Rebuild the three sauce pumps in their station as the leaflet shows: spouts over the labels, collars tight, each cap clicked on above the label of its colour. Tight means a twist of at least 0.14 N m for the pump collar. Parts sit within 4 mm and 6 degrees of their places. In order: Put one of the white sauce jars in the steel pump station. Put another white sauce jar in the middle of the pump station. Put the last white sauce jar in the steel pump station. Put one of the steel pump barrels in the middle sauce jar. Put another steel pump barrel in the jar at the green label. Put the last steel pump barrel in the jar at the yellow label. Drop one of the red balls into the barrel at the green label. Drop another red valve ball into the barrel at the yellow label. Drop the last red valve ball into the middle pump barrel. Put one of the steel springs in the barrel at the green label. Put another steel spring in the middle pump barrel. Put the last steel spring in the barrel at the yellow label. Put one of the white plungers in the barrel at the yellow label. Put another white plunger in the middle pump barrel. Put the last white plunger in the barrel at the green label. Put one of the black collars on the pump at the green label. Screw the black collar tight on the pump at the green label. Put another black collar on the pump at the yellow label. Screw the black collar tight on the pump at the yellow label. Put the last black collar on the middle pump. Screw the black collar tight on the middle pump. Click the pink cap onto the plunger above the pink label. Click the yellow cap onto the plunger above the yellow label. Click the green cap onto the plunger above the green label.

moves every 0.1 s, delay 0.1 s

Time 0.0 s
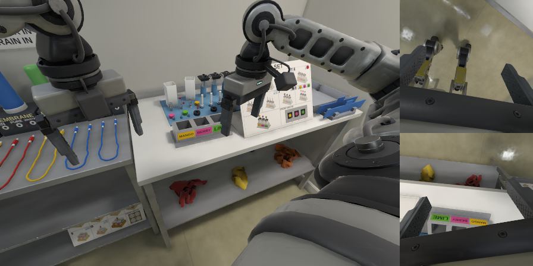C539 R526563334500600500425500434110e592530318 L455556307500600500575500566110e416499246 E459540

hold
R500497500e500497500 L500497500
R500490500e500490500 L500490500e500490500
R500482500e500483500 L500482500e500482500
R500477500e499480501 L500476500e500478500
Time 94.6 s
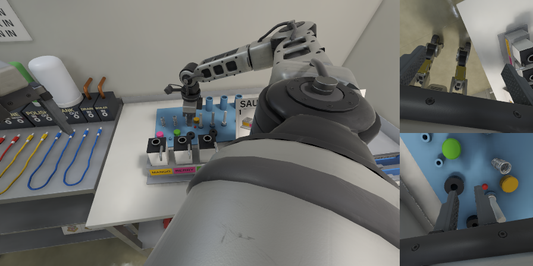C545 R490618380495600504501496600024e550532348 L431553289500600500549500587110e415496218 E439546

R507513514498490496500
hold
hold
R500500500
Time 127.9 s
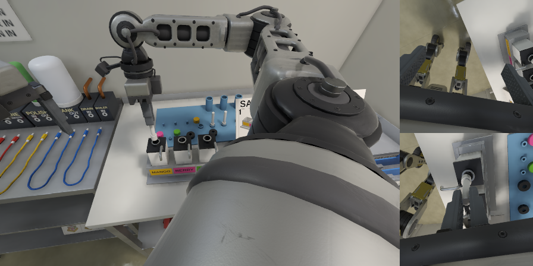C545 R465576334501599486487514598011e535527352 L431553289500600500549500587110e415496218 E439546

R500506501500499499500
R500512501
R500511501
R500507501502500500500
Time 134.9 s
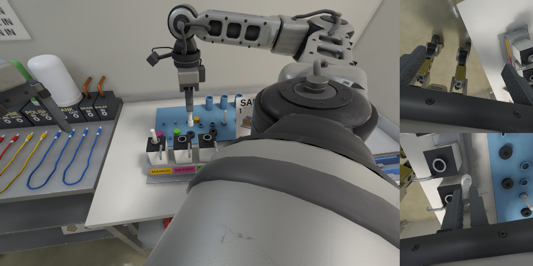C545 R490574346502600491487509599011e562528342 L431552289500600500549500587110e415496218 E439546

R485505471496500500500
R491508483497500500500
hold
hold
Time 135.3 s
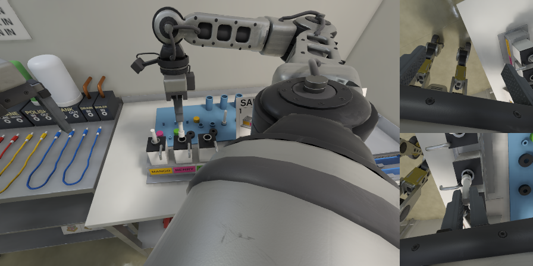C545 R485575336502599487487514598011e556529345 L431552289500600500549500587110e415496218 E439546

hold
R500507501
R500512501
R500511501
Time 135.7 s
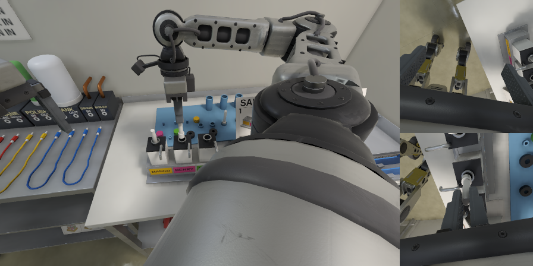C545 R485577336502599486487514598011e556529345 L431552289500600500549500587110e415496218 E439546

R500507501502500500500
R500508497508500501500
R501511493513500501500
R501516494510500501500
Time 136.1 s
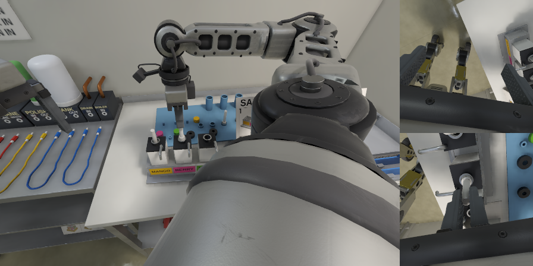C545 R485581335501600494487506599011e556529345 L431552289500600500549500587110e415496218 E439546

R500518497
R500513499
hold
hold
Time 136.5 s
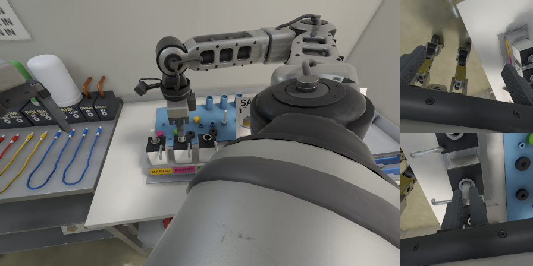C546 R485587334500600500487500599011e556529345 L431552289500600500549500587110e415496218 E439546

hold
R500500500500500500513
hold
hold
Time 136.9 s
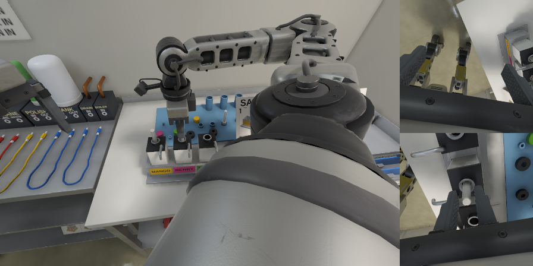C545 R485587334500600500487500599024e556529345 L431552289500600500549500587110e415496218 E439546

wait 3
R500492500
R501484502500499501500
R507477510498496504500
R514476519496493508500
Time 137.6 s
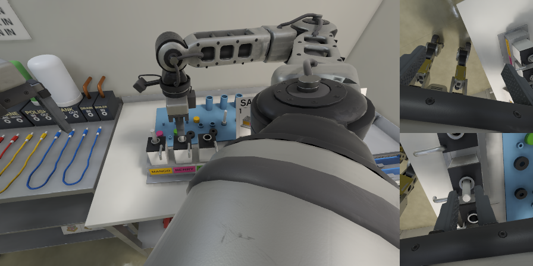C545 R485583334500600500486500599024e557529345 L431552289500600500549500587110e415496218 E439546

R521489529496492508500
R525505535497493507500
R527515537498494506500
R527519537498495506500
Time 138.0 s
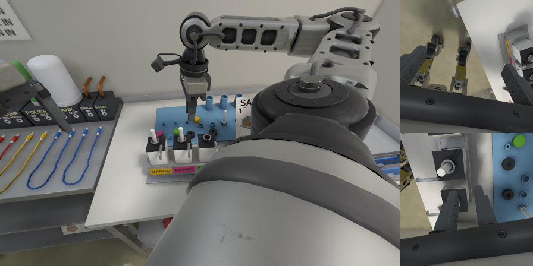C545 R493579345489599494476503597024e570525337 L431552289500600500549500587110e415496218 E439546

R527521537498495505500e515499487
R527521536498495505500e510503491
R526521536499495506500
R526521536499495506500
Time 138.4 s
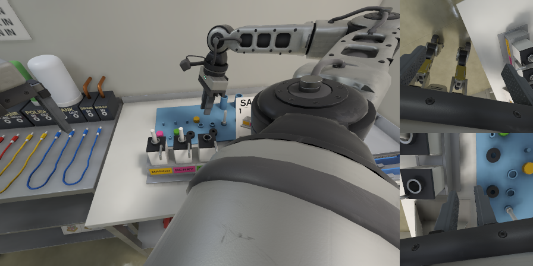C545 R503586359483598490469504595024e577524331 L431552289500600500549500587110e415496218 E439546

R527521536499494506500
R526521536499494506500
R526521536499495505500
R526521535500496505500
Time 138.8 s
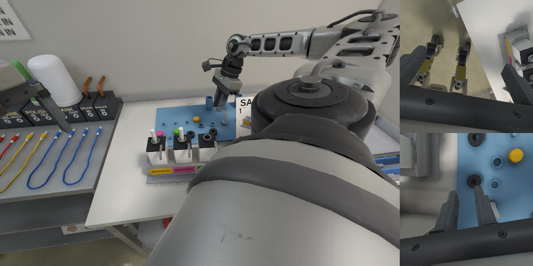C545 R516596377474595486461503592024e576525332 L431552289500600500549500587110e415496218 E439546

R523523531500495506500
R518523525499495506500
R510514515500497504500
R504504506
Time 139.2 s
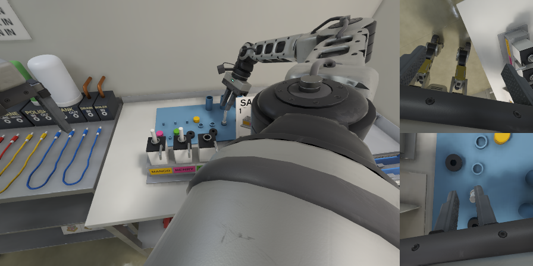C545 R526606390467592482455501589024e569528338 L431552289500600500549500587110e415496218 E439546

hold
R501500500500500500500
hold
hold
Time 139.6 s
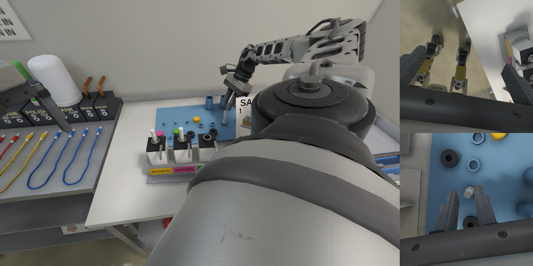C545 R527607391465592482454500589024e568529338 L431552289500600500549500587110e415496218 E439546

R499510499
R499520499
R499521500
R499516500
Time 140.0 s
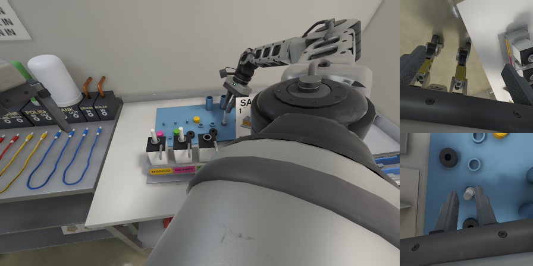C545 R527611391465592482454500589024e566529340 L431552289500600500549500587110e415496218 E439546

R500509500
hold
hold
hold
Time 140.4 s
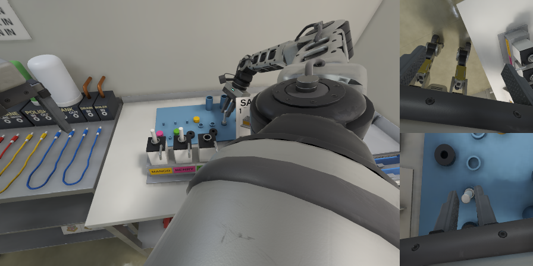C545 R526616391465592482454500589024e564530341 L431552289500600500549500587110e415496218 E439546

R500499500500500500476
hold
hold
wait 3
R500491500
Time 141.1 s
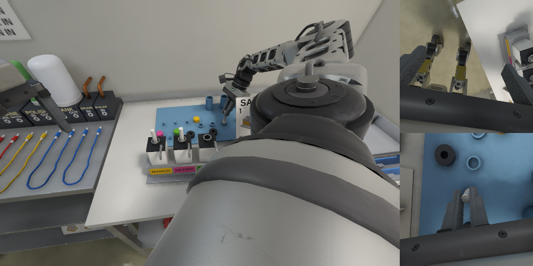C545 R526615391465592482454500589011e564530341 L431552289500600500549500587110e415496218 E439546

R500480498500499499500
R496469488499495498500
R491464477498492498500e520496486
R486465469498492498500e520496483
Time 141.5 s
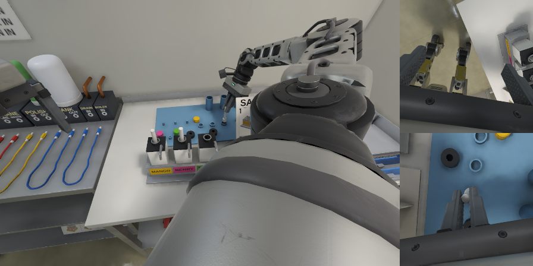C545 R526608389467592480451501587011e568528338 L431552289500600500549500587110e415496218 E439546

R484468464498493498500e518495484
R483470461498493498500e515495486
R482471460498492499500e512496488
R482471460498492499500e509498491
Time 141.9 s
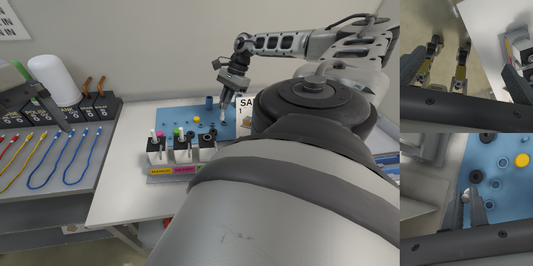C545 R520595377472593476443504582011e576526331 L431552289500600500549500587110e415496218 E439546

R482472460497492498500
R482472460497492499500
R482473459497492499500
R481473458497492499500
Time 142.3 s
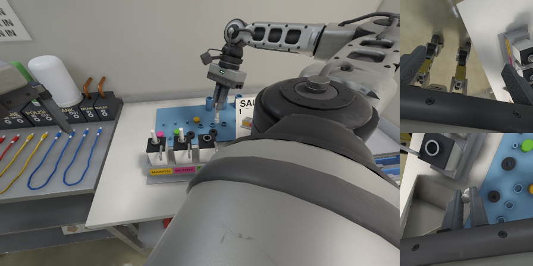C545 R512582357478593470433508574011e580526328 L431553289500600500549500587110e415496218 E439546

R481478459497492499500
R484492464496490499500
R489505471496489498500
R494508484497493499500
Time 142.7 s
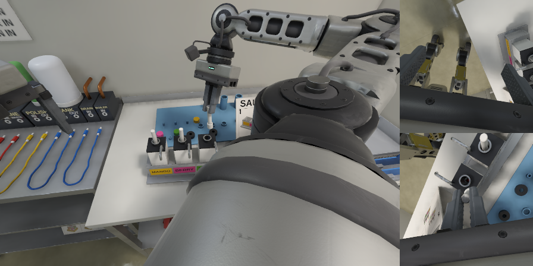C545 R505574341484592465424512564011e579525329 L431553289500600500549500587110e415496218 E439546

R497503495
hold
R500500500
R500501500
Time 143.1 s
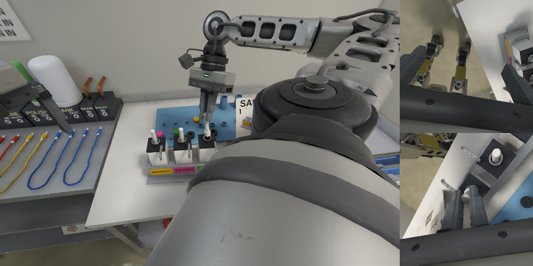C545 R503576336487591461421514559011e577525331 L431553289500600500549500587110e415496218 E439546

R500505500
R500509501
R499508501e499503501
R499506501501500502500e502503498
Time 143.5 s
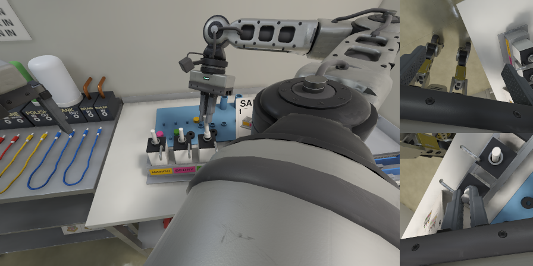C545 R503578336487591461421514559011e577525331 L431553289500600500549500587110e415496218 E439546

R503508498505500507500e513501486
R506510495508500511500
R505506496506500508500
R502502499
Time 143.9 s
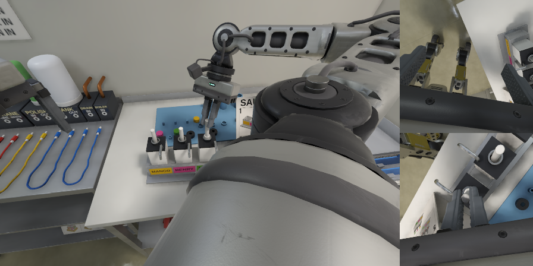C545 R504580336479592467420503559011e582525325 L431552289500600500549500587110e415496218 E439546

hold
hold
R500509499
R500517499
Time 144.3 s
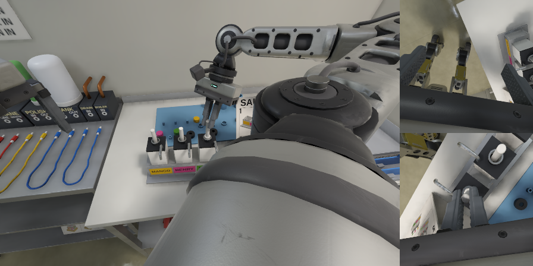C546 R504581335477592469420500559011e583525324 L431552289500600500549500587110e415496218 E439546

R500513500
hold
R501500500
hold
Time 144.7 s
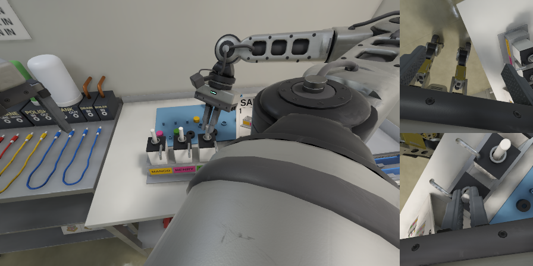C545 R504586335477592469420500559011e583524324 L431552289500600500549500587110e415496218 E439546

R500500500500500500537
hold
hold
hold
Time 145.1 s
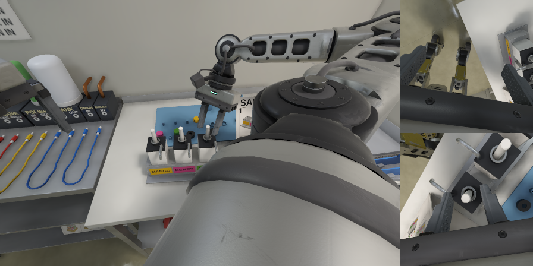C545 R504586335477592469420500559048e583524324 L431552289500600500549500587110e415496218 E439546

hold
hold
R500492500
R500484502
R502478514504498499500
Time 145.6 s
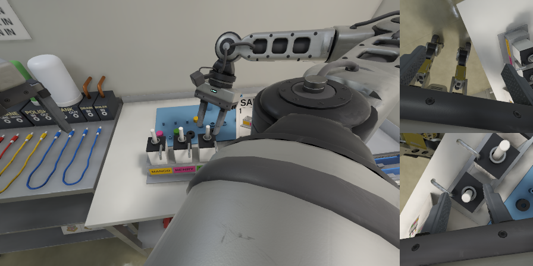C545 R504583335477592469420500559048e583524324 L431552289500600500549500587110e415496218 E439546

R505479528507496497500
R506493540507495496500
R507510546506496497500
R508521547505497497500e488505514
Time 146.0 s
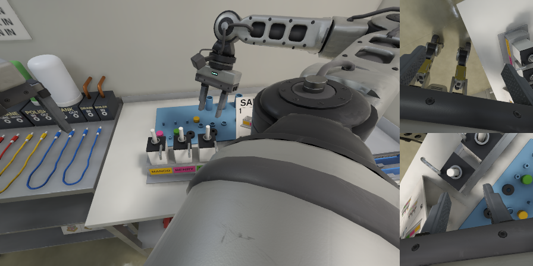C545 R506578348482595476416498555048e581524327 L431552289500600500549500587110e415496218 E439546

R510525547505497497500
R513527545505496497500
R518528543506496497500
R523528540506497497500
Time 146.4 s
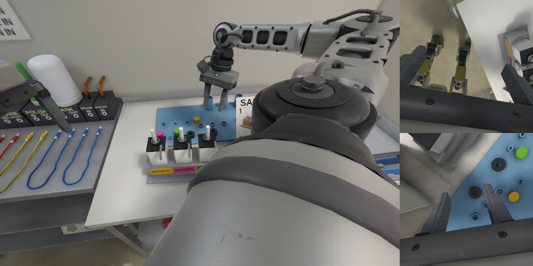C545 R511589368487597481414498550048e575526333 L431552289500600500549500587110e415496218 E439546

R527528537506497497500
R532527533506496497500
R536526530506496497500
R538527527505497497500
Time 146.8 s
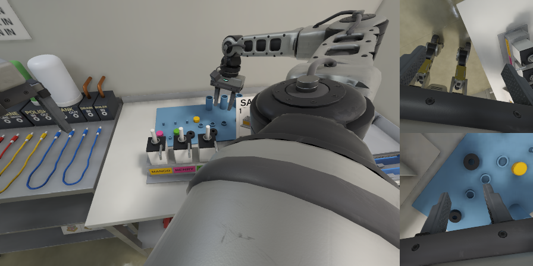C545 R523600383492599488411498545048e572526335 L431552289500600500549500587110e415496218 E439546

R538528524504497497500
R538530522505497497500
R535532521505497497500
R526533516505497497500
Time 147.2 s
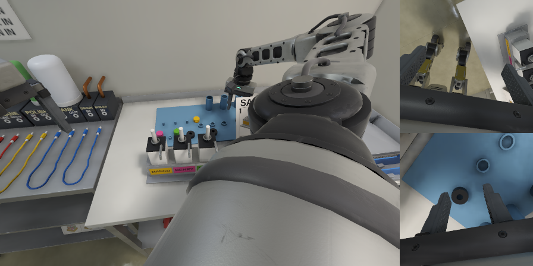C545 R539613393496600495409499541048e570526337 L431552289500600500549500587110e415496218 E439546

R517531511505497496500
R509520505504498497500
R503507502
hold
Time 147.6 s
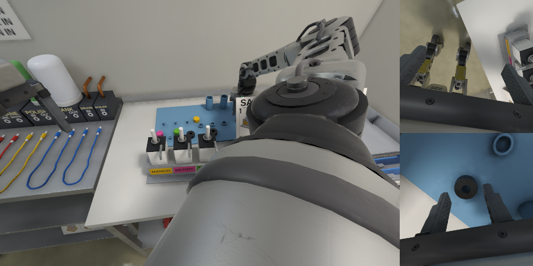C546 R546623397501600500407501538048e565529340 L431552289500600500549500587110e415496218 E439546

hold
R500508500
R500517499
R500518499
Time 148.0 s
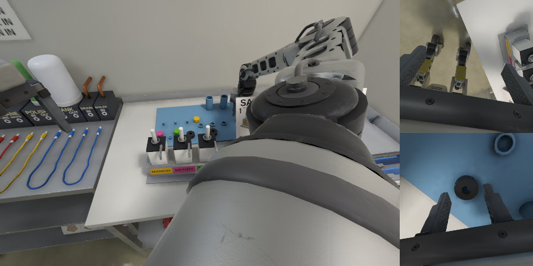C545 R546625397501600500408500538048e565529341 L431552289500600500549500587110e415496218 E439546

R501513500
hold
R500502500
hold
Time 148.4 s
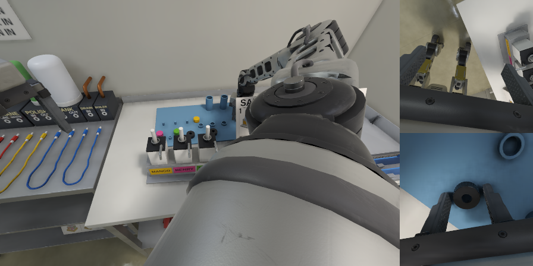C545 R546630397500600500408500538048e562531342 L431552289500600500549500587110e415496218 E439546

hold
R500500500500500500460
R500500500500500500460
R500500500500500500460
R500500500500500500490
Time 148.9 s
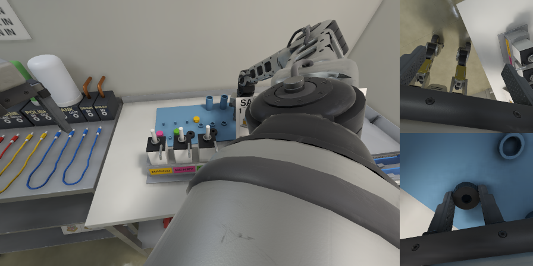C545 R546630397501600500408500538034e562531342 L431552289500600500549500587110e415496218 E439546

R500500500500500500490
R500500500500500500490
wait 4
R500493500
R499484499500501501500
R494471496500507501500e518493490
R487461492499513500500e521493486
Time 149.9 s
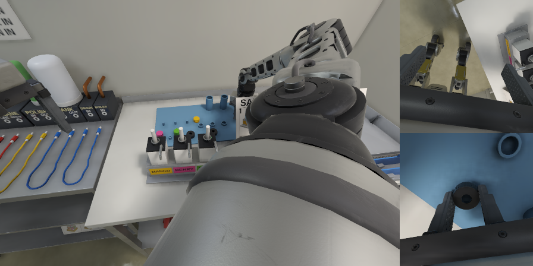C546 R546628397501600500408500538034e564529341 L431552289500600500549500587110e415496218 E439546

R477460487500516500500
R469464482500515500500
R464468479500513500500
R462472477499512500500
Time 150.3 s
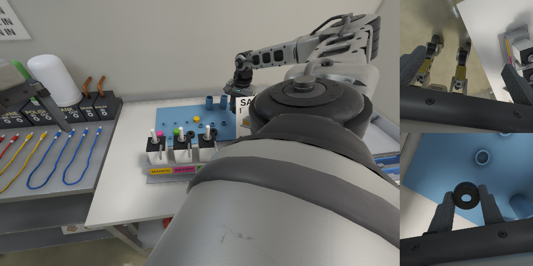C545 R537611392500600501417500556034e572526336 L431552289500600500549500587110e415496218 E439546

R462474474499513500500
R463475472499514500500
R467474468500514500500e503502498
R471474465500514501500
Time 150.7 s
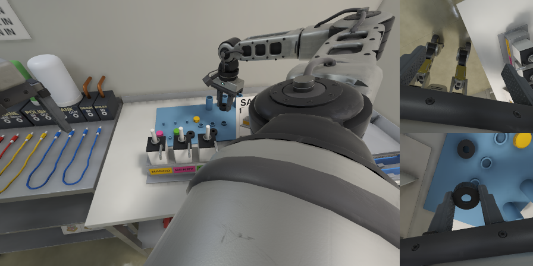C545 R521599381500600500430500571034e573525334 L431552289500600500549500587110e415496218 E439546

R476474462500515501500
R480475459499515500500
R485475457499515500500
R489476455499514500500
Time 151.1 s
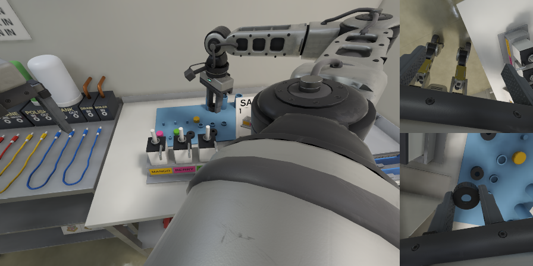C545 R510588365500600501446499584034e575525333 L431552289500600500549500587110e415496218 E439546

R491476453499512500500
R492477454499511500500e504503497
R493483458499513500500e503504499
R495490465499514500500e500504501
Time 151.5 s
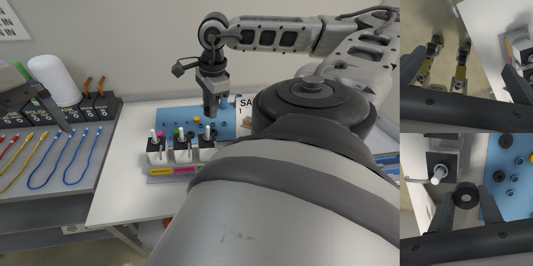C545 R506578345500600501463499593034e577525331 L431552289500600500549500587110e415496218 E439546

R497496479499510500500e499500501
Re499501501
hold
hold
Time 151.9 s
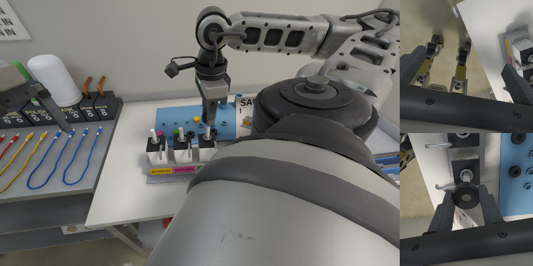C545 R505575336500600500476500597034e577525331 L431552289500600500549500587110e415496218 E439546

R499513500
R499525500
R499527500
R500522501
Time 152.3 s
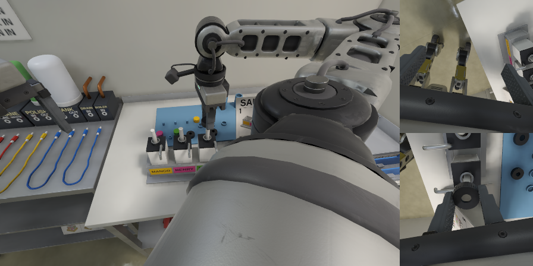C545 R505579336500600500476500597034e577525331 L431552289500600500549500587110e415496218 E439546

R500521500
R501523500
R501522500499501500490
R500507501500501501490
